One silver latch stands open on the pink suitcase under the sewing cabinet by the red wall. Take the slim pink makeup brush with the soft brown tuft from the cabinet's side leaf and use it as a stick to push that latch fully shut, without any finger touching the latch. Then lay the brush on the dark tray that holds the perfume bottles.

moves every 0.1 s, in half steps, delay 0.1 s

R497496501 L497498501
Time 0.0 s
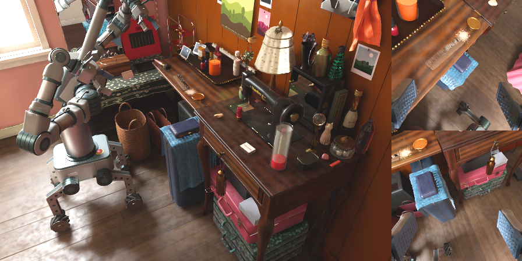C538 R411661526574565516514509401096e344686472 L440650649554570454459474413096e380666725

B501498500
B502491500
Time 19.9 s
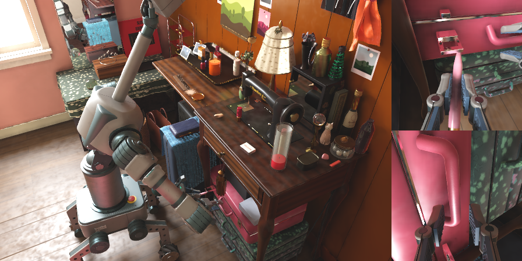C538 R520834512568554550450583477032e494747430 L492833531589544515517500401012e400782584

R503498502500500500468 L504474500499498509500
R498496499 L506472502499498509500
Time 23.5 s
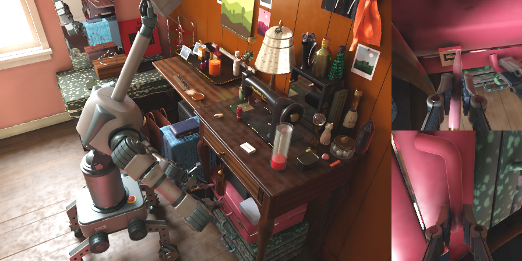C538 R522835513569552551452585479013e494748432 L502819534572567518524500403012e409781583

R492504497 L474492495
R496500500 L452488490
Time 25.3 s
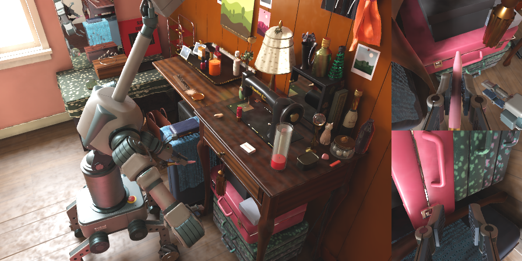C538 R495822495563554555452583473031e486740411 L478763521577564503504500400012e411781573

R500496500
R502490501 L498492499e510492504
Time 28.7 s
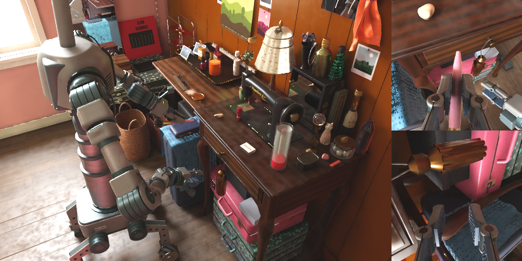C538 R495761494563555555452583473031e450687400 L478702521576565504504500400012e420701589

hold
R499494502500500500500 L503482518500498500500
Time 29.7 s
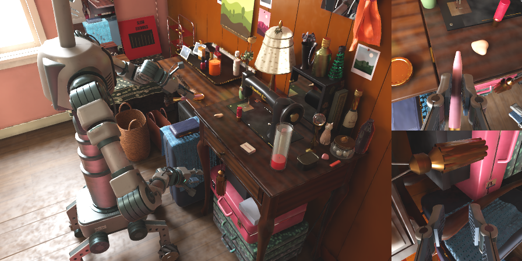C538 R495761495563555555452583473031e450687399 L489689552575565512516499401012e418692607

L536484604500490500500e472476551
L534484603500490500500e473474549
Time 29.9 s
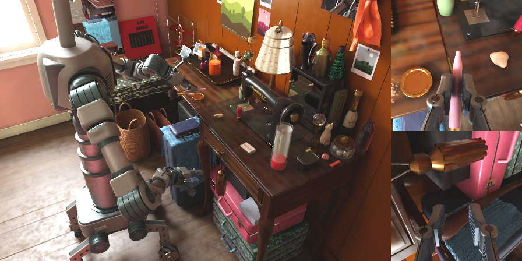C538 R495761495563555555452583473031e450687399 L494687566574565515521499402012e414689616

L534486603500490500500e476474544
L540488601500490500500e481476538
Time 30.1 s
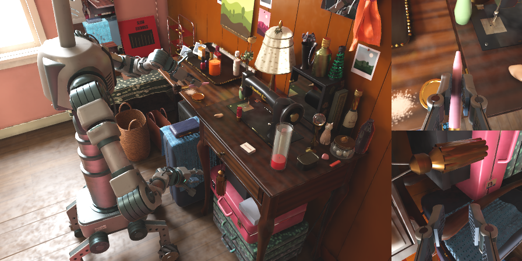C538 R495761495563555555452583473031e450687399 L498686577574565518524499403012e411686621

L545490600500490500500
L549494598500490500500
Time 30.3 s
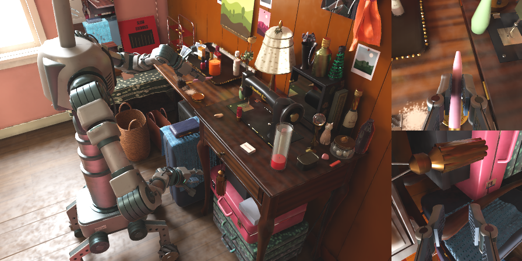C538 R495761495563555555452583473031e450687399 L504685588573566521528499404012e409683624

L552498593500490500500
L559502590500488500500
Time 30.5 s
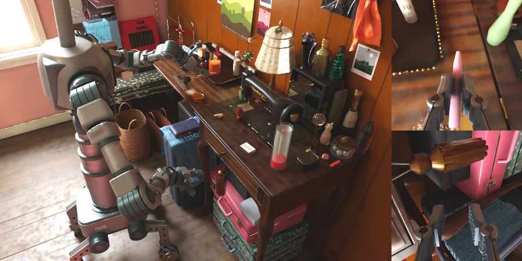C538 R495761495563555555452583473031e450687399 L509685598571566523531499405012e409681626

L565508584500488500500
L569512577500490500500
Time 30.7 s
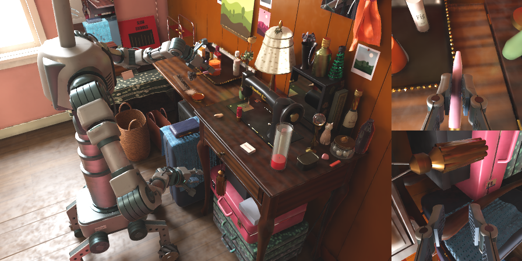C538 R495761495563555555452583473031e450687399 L517686608570566526536499407012e411678627

L569516570502490501500
L557512556502492501500e535492479
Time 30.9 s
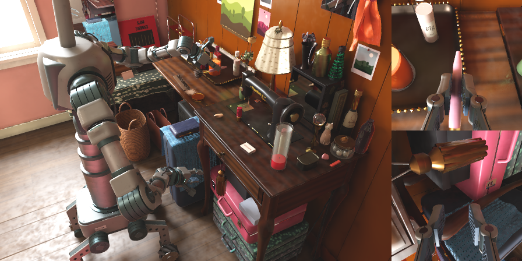C538 R495761495563555555452583473031e450687399 L522688614569567528538499408012e413677626

L540508538501494498500
L518504516501496498500
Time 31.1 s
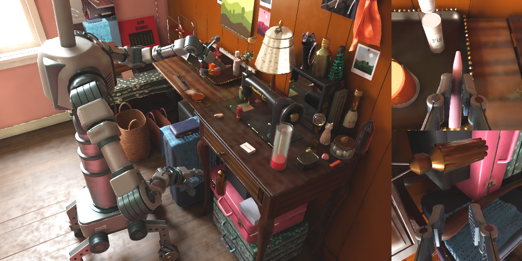C538 R495761495563555555452583473031e450687399 L528689620568567530541500409012e417676624

L503500502
hold
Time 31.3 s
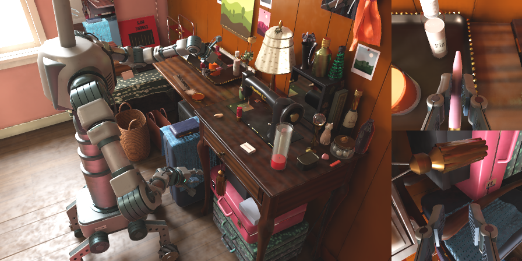C538 R495761495563555555452583473031e450687399 L530690621568567531542500409012e418676623

L498496499
L502498501
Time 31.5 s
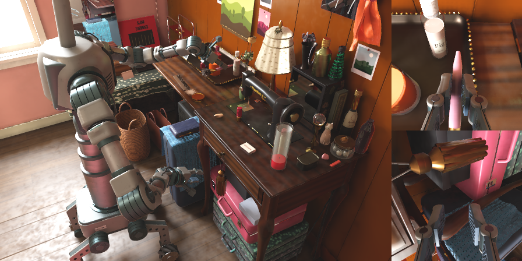C538 R495761495563555555452583473031e450687399 L530690621568567531542500409012e418676623

L516510508498500503500
L531522518496500507500
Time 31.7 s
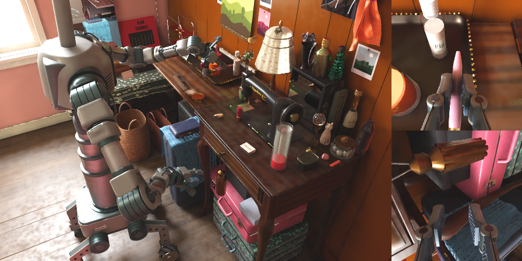C538 R495761495563555555452583473031e450687399 L532691622567567531542500409012e420676622

L546534525496500510500
L549542527496500510500
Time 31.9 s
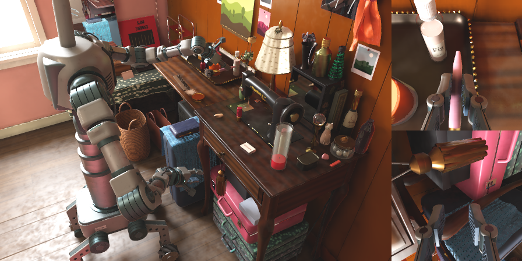C538 R495761495563555555452583473031e450687399 L537695625564570530542500409012e424674620

L538548519496500507500
L521546511498500503500
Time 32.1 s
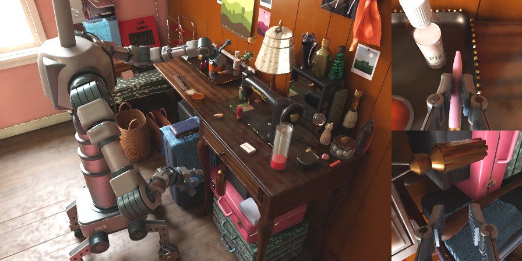C538 R495761495563555555452583473031e450687399 L541700627562573529542500409012e428672617

L508538505
L501528503
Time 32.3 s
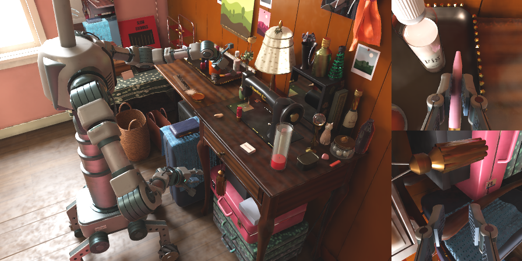C538 R495761495563555555452583473031e450687399 L543704628562573529542500409012e429673616

L498522499
L498516499
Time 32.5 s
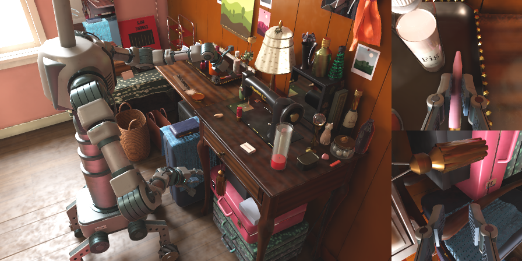C538 R495761495563555555452583473031e450687399 L543708628562573529542500409012e429674615

L497508501
hold
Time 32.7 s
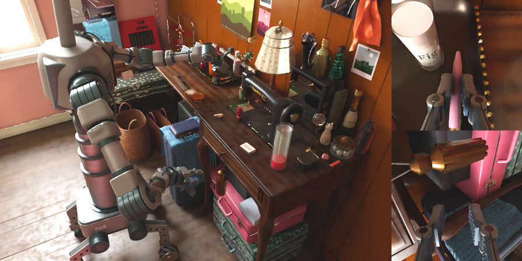C538 R495761495563555555452583473031e450686399 L543709628562574528542500409012e429674614

hold
L497502501501500498512
hold
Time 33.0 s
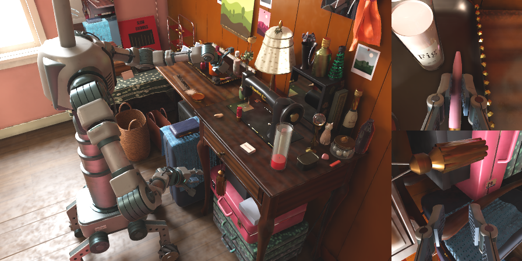C538 R495761495563555555452583473031e450687399 L543709628561574528542500409012e429674614

hold
L496496502500500500500
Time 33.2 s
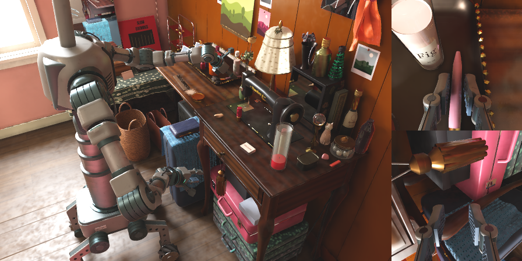C538 R495761495563555555452583473031e450687399 L543709628562573528542500409024e429674614

L494486501
L491466499
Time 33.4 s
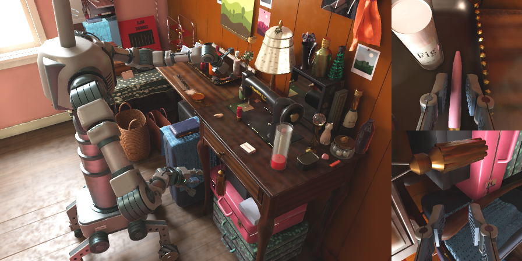C538 R495761495563555555452583473031e450687399 L543709628562573528542500409024e429674614

L481444493
L466428486
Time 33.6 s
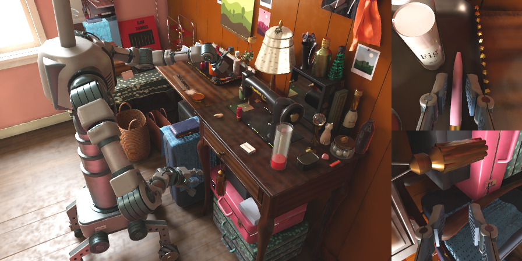C538 R495761495563555555452583473031e450687399 L542705628562573528542500409024e428673617

L454426480501502498500
L441432474499504497500
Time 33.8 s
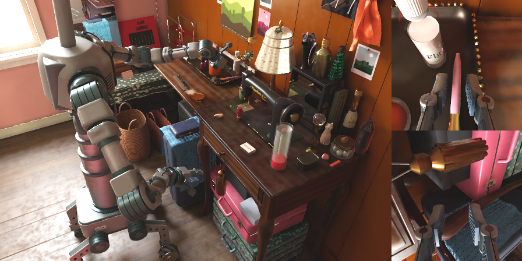C538 R495761495563554555452583473031e450687399 L538697626562573529542500409024e425672620

L433440471499504497500
L431442470502502497500e464506527
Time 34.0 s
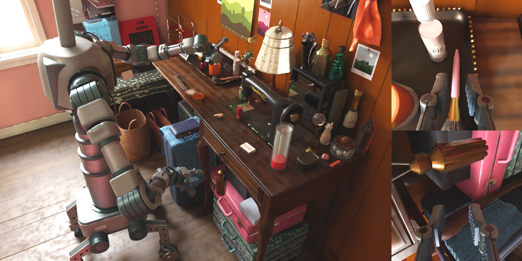C538 R495761495563555555452583473031e450687399 L532691623564572528540500408024e420673624

L437448472501502498500e471504519
L450460478500502500500
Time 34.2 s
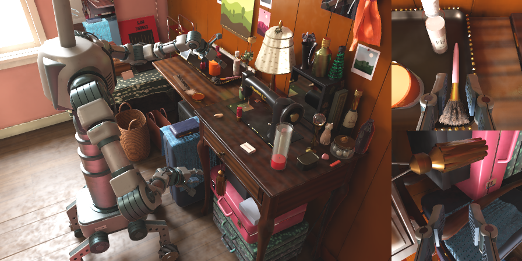C538 R495761495563555555452583473031e450687399 L526686620565571528540500408024e418673626

L468474487500502500500
hold
